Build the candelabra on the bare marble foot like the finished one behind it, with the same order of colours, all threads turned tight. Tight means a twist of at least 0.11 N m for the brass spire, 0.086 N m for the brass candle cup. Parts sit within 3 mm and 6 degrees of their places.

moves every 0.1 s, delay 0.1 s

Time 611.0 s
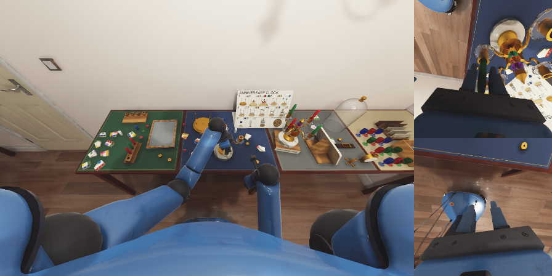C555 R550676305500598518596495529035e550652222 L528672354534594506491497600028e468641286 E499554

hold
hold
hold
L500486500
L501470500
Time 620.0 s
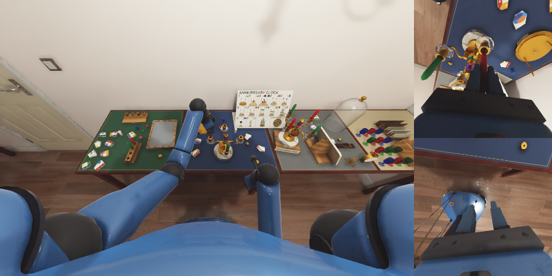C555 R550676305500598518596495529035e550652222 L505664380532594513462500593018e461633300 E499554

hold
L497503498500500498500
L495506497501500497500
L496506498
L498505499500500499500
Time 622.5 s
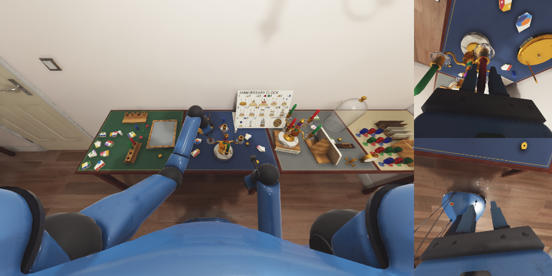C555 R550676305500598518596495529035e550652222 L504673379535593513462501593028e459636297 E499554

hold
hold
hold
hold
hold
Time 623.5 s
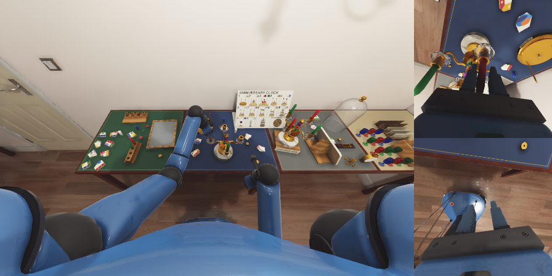C555 R550676305500598518596495529035e550652222 L504673379535593513462501593028e459636297 E499554

hold
hold
L500485500
L501470500
L501461500
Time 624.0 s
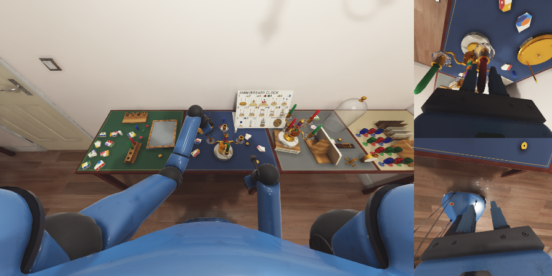C555 R550676305500598518596495529035e550652222 L504668379535593513462501593028e460634299 E499554

L497459499
L478465497501496503500
L457476494501491505500
L444491492502488506500
L438504491502487507503
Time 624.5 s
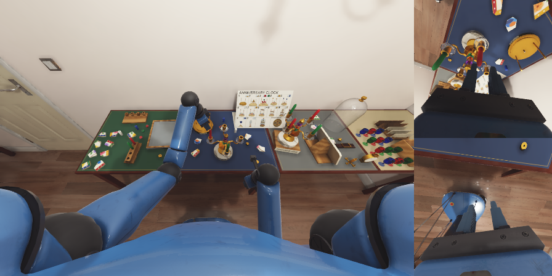C555 R550676305500598518596495529035e549652222 L491650378529594518454497589028e455635299 E499554

L436511490501486507500
L436512490501484507500
L437513489502484508500
L438513489502484508503
L446510489502486507500
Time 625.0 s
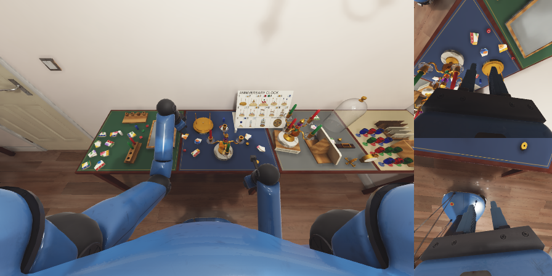C555 R550676305500598518596495529035e550652222 L457656373510596527432486572031e445643288 E499554

L458508491501489505500
L476505495501494503500
hold
hold
hold
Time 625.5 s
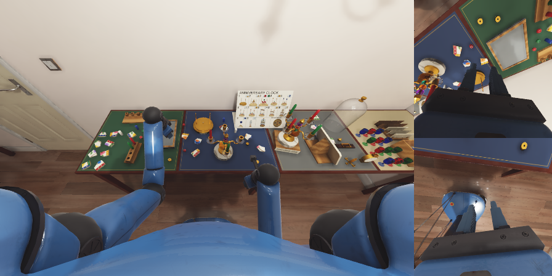C555 R550676305500598518596495529035e550652222 L442658370500595530424481562031e442645285 E499554

hold
hold
R499503500e500504499 L499504499e500504500
R500510500e500510499 L500511499e500510500
R500517500e500516499 L500517500e500517500
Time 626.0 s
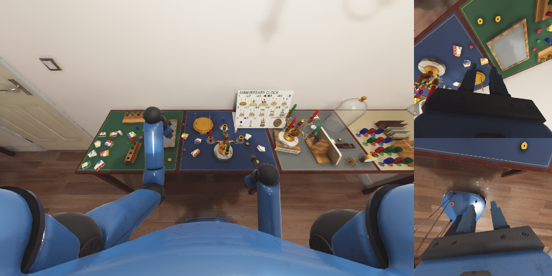C555 R550676305500598518596495529035e550652222 L442659370500595530424481562031e442646284 E499554

R500523500e500519498 L500522501e500520499
R500524500e500520497 L500524500e500521499
R500522500e499520498 L500523499e500521499
R500519500e499520500 L500520500500499500500e500520500
R500518500e500520500 L500518500e500519501
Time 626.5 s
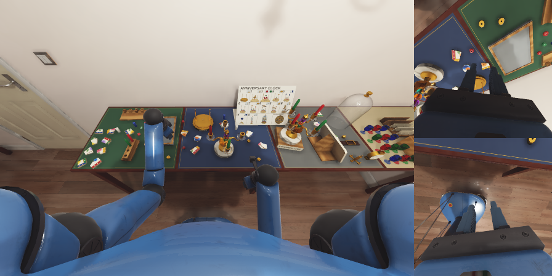C555 R550678305500598518596495529035e550653221 L442661370500595530424481562031e442647284 E499554

R500518500e500520500 L500518500e500519501
R500519500e500520500 L500519500e500520501
R500520500e500520499 L500520500e500520500
R500520500e500520500 L500519500e500520500
R500518500e500520501 L500518499e500519501
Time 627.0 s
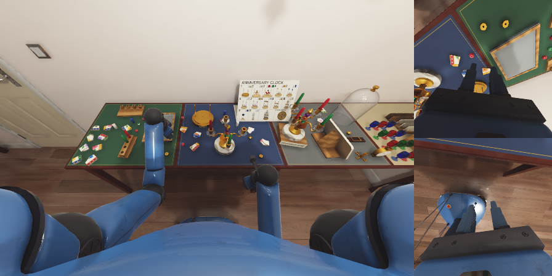C555 R550678305500598518596495529035e550653221 L442660370500595530423481561031e442647284 E499554

R500513500e500520503 L500513500e500518503
R500507500e500514503 L500507500e500512503
hold
hold
hold
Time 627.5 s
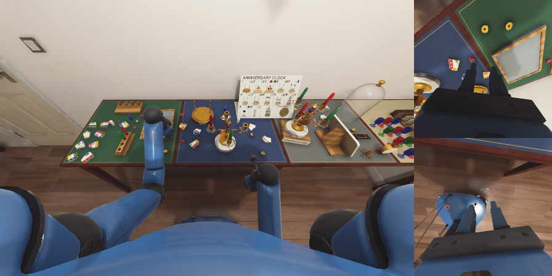C555 R550676305500598518596495529035e550652222 L442658370500595530423481561031e442645285 E499554

hold
L497500500
L483500504499497499500
L467500508499494498500
L454500511500491498500
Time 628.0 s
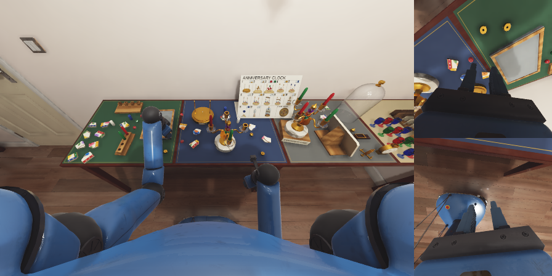C555 R550676305500598518596495529035e550652222 L436659371500596529421482559031e439644287 E499554

L445499513500490498500
L443498513500490497500
L443498512500490497500
L443498511501490497500
L443498511502490497500
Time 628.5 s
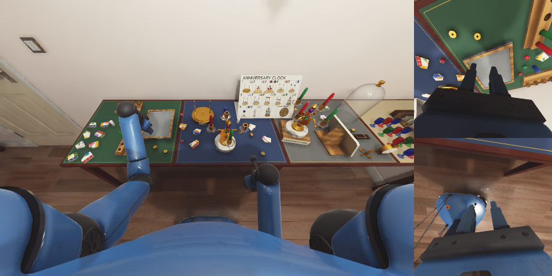C555 R550676305500598518596495529035e550652222 L406658378500596529411487543031e426638294 E499554

L442498510502490497500
L442499510502490497500
L443502509503489496500
L446505507503488495500
L455508504502488494500
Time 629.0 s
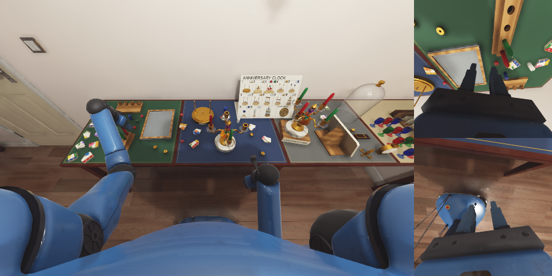C555 R550676305500598518596495529035e550652222 L374658384501595533403493524031e409628300 E499554

L466510502501489494500
L482507501501493497500
L495502500
hold
L501499500500500500500
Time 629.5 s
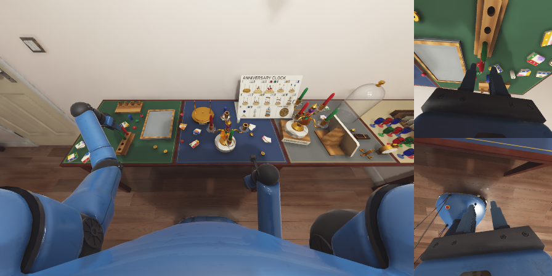C555 R550676305500598518596495529035e550652222 L361662385503594534401500511031e404624300 E499554

hold
L500501500
L500507500
L501513500
L501519500
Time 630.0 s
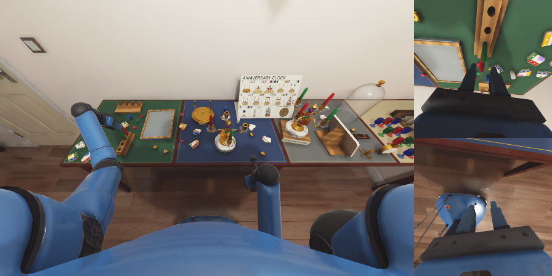C555 R550676305500598518596495529035e550652222 L361664385503594534401500511031e404625300 E499554

L501524500
L500526500
L500525500
L500521499
L500517499
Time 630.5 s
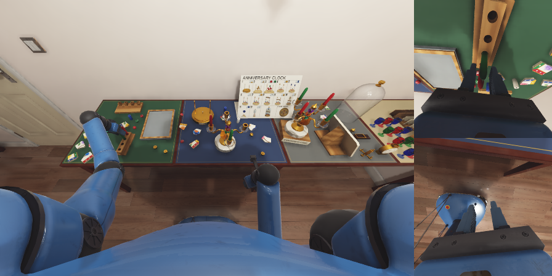C555 R550676305500598518596495529035e550652222 L362677385504594534401500511031e405626299 E499554

L500512500
L500507500
hold
hold
L500500500500500500481
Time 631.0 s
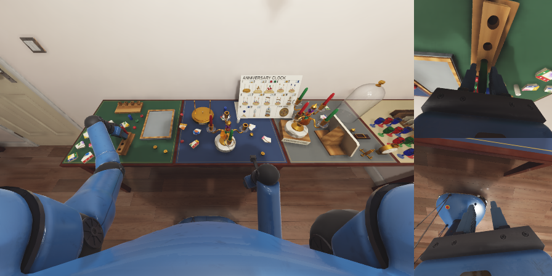C555 R550676305500598518596495529035e550652222 L362682385503594534401500511031e405626299 E499554

hold
hold
L500499500
hold
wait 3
L500483500
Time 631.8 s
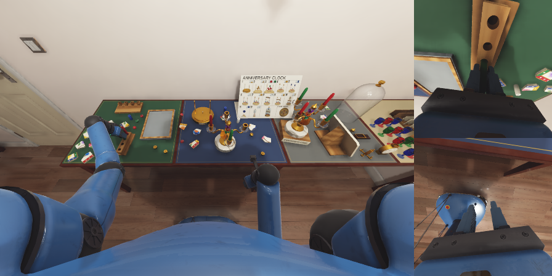C555 R550676305500598518596495529035e550652222 L362682385504594534401500511019e405626299 E499554

L500466500
L500458499
L503458499499500499500
L517459501496500498500
L534463502493502496500
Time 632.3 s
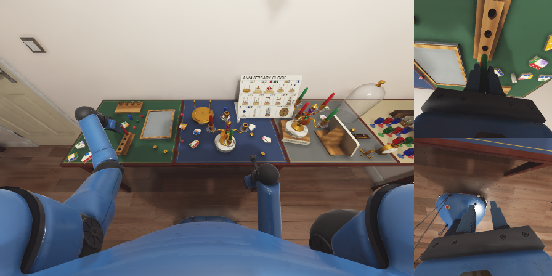C555 R550676305500598518596495529035e550652222 L363663385504594533401501510019e405624301 E499554

L548474506492504496500
L558484511491505496500
L561491513492506497500
L560493513494506498500
L560493513495506499500
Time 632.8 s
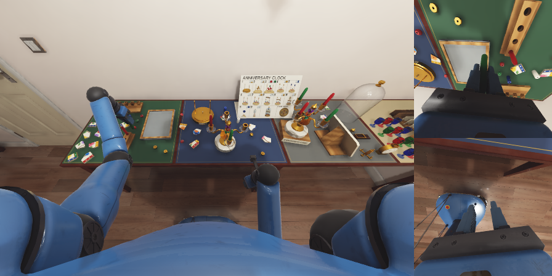C555 R550676305500598518596495529035e550652222 L392652389512598518402508518019e416621310 E499554

L560493512495507499500
L560493512496506499500
L560493512497505500500
L560492511498506501500
L560492510498506501500
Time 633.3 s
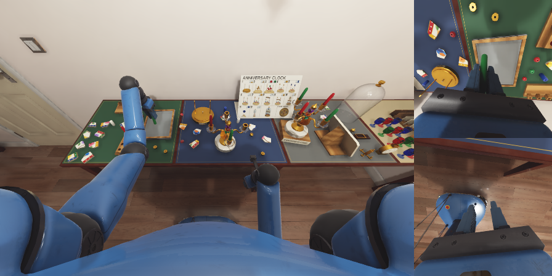C555 R550676305500598518596495529035e550652222 L426648396513599509405510529019e432618317 E499554

L560492509499505501500
L559491509500505501500
L560490508501504501500
L560490507502504501500
L560490507503504501500
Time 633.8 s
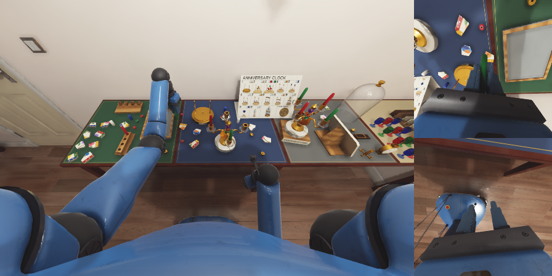C555 R550676305500598518596495529035e550652222 L460643401511599507408508537019e449612321 E499554

L560489507503504501500
L560489506504504501500
L560489505506503500500
L560489505507502499500
L560490505507502499500
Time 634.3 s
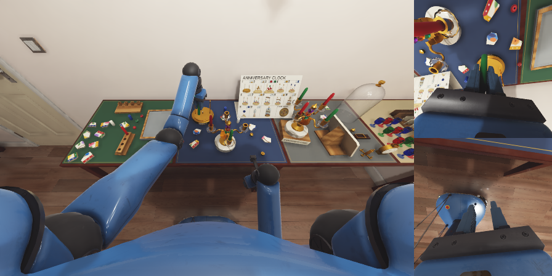C555 R550676305500598518596495529035e550652222 L493638404510598515410503544019e467604322 E499554

L561490504508503498500
L560492503509502497500
L552496501508501497500
L540498500506501497500
L522499500
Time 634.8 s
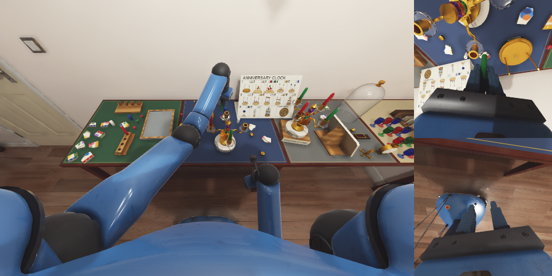C555 R550676305500598518596495529035e550652222 L525634405515595528412500547019e481597319 E499554

L506499501502500499500
hold
hold
L499504498497500500500
L499508496496500500500
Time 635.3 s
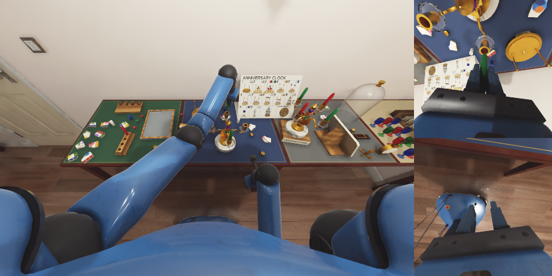C555 R550676305500598518596495529035e550652222 L528634405516594530412500547019e482597319 E499554

L499507498
L499507499499500500500
L499506500
L500507500
L500509499
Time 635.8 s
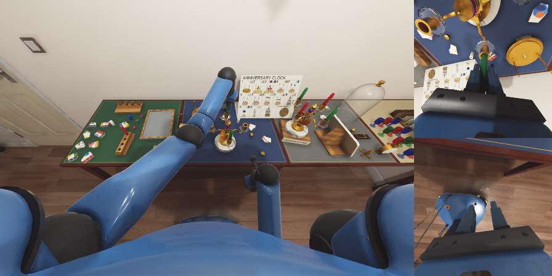C555 R550676305500598518596495529035e550652222 L528638405516595527412502547019e482597319 E499554

L500510498
L500509499
L500506499
L500503499
hold
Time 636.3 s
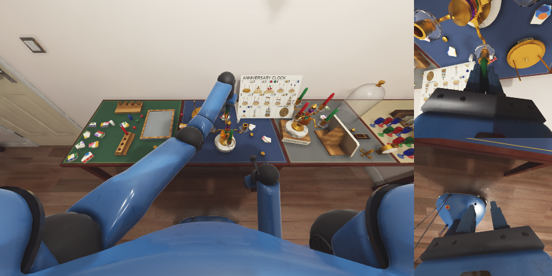C555 R550676305500598518596495529035e550652222 L528643404516595527412502547019e481599319 E499554

hold
hold
L500500499500500500510
hold
hold
hold
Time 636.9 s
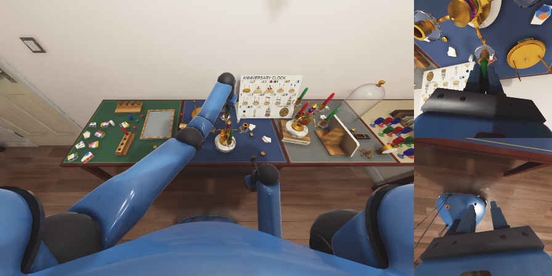C555 R550676305500598518596495529035e550652222 L528643404516595527412502547029e481600318 E499554

hold
hold
hold
hold
hold
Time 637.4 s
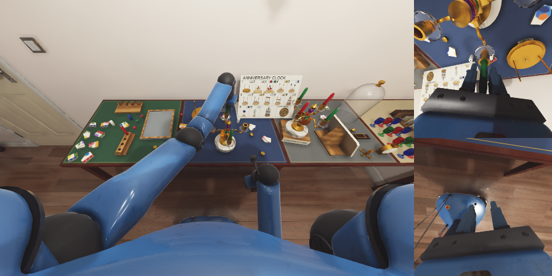C555 R550676305500598518596495529035e550652222 L528643404516595527412502547029e481600318 E499554

hold
L500485500
L500470501
L500461501
L496458500
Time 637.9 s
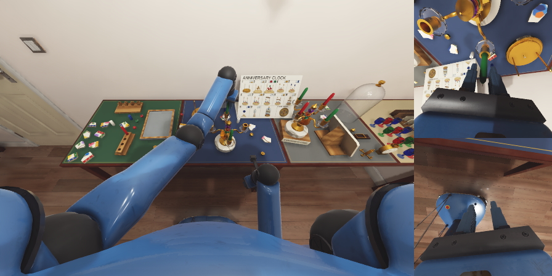C555 R550676305500598518596495529035e550652222 L528632404516595527412502547029e482596320 E499554

L480463500497498501500
L461473501495494503500
L446491502493492503500
L440506502492491503500
L438515501492491503500
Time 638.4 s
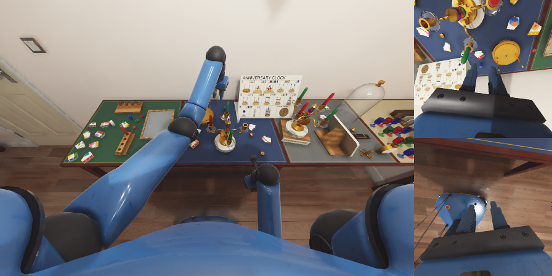C555 R550676305500598518596495529035e550652222 L506622405510598519407502537029e473594325 E499554

L439517500493491503500
L440517499494491502500
L441517498495491502500
L440517498496490502500
L440517498496490501500
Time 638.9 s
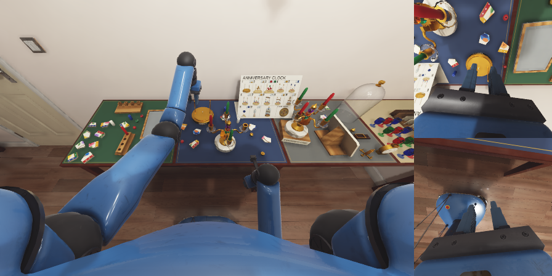C555 R550676305500598518596495529035e550652222 L472632405503599510402502520029e457602326 E499554

L441517498497490501500
L441516498499490501500
L441516496500490501500
L440515496500490501500
L441515496501490501500
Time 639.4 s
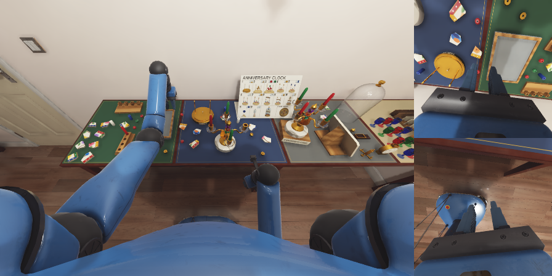C555 R550676305500598518596495529035e550652222 L438641404501600507400501500029e440608324 E499554

L441515496503490501500
L440515494503490501500
L440514494504489502500
L441514494505489502500
L441514493506490502500
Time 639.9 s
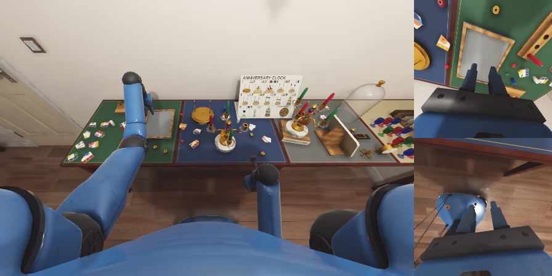C555 R550676305500598518596495529035e550652222 L405649401497599514402500480029e425614318 E499554

L440514492507490503500
L440514492507490503500
L441515491507489503500
L443516490508489503500
L451516491508490503500
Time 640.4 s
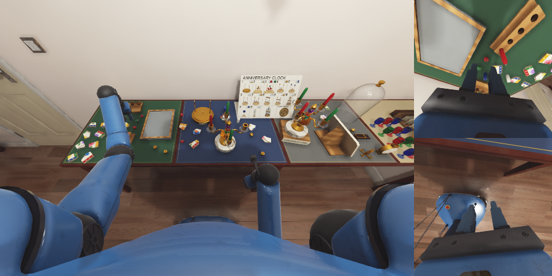C555 R550676305500598518596495529035e550652222 L372658397488596526408499460029e412618310 E499554

L463514492506492502500
L480507496503496501500
L495501499501499501500
hold
hold
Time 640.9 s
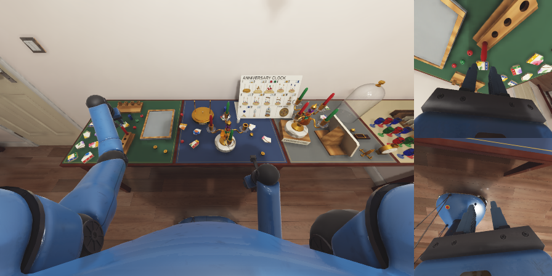C555 R550676305500598518596495529035e550652222 L361662394484594530411500454029e408620307 E499554

hold
L500500500
L500503500
L500509500
L501516500
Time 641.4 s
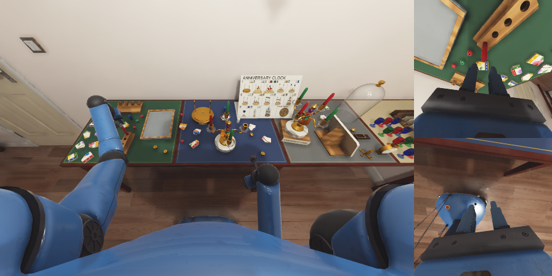C555 R550676305500598518596495529035e550652222 L361664395484594530411500454029e408620307 E499554

L501522499
L500525499
L500526500
L500523500501500500500
L500519500
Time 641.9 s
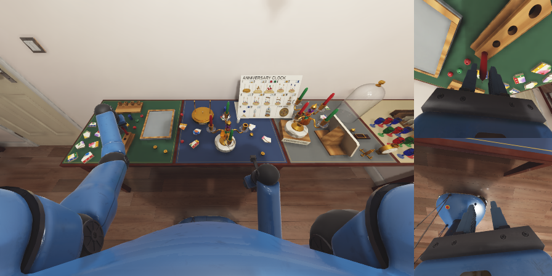C555 R550676305500598518596495529035e550652222 L362677394484594530411500454029e409622306 E499554

L500514500
L500509500
L500505500
hold
hold
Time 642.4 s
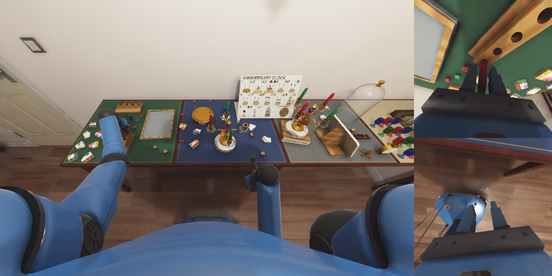C555 R550676305500598518596495529035e550652222 L361682395484594531411500454029e409622306 E499554

L500499500500500500484
hold
hold
hold
L500500499
L500500499500500500494
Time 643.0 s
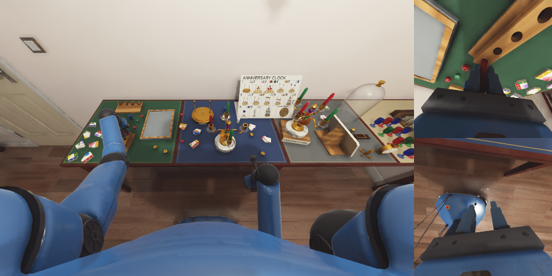C555 R550676305500598518596495529035e550652222 L361682395484594531411500454018e409622306 E499554

hold
hold
L500484500
L500467500
L501458500
L503456500
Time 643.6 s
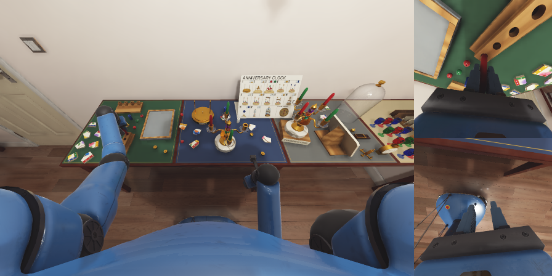C555 R550676305500598518596495529035e550652222 L362673394484594531411500454018e409622306 E499554

L516457502499503500500
L531460503498508499500
L546469505497513499500
L557479506496515498500
L562485506496517498500
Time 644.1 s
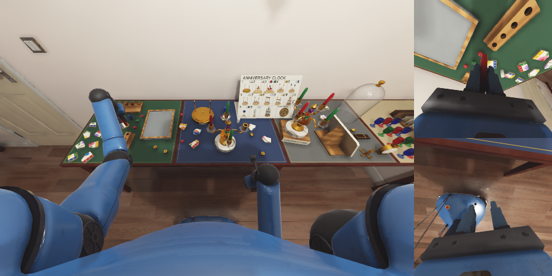C555 R550676305500598518596495529035e550652222 L378652396489595530406500467018e416622309 E499554

L562487506497518499500
L562488505497518499500
L562488504498518499500
L562487504499518499500
L562488503500518499500
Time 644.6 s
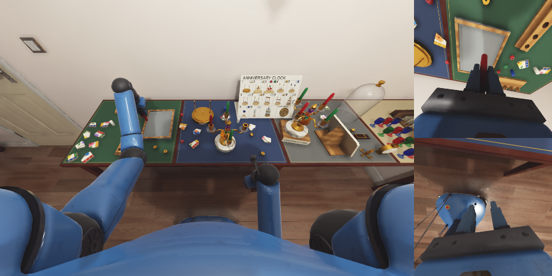C555 R550676305500598518596495529035e550652222 L412644398500596527400500500018e429623313 E499554

L562487503500519500500
L562487502501519500500
L561487501502518500500
L561486500502518500500
L561486500503519499500
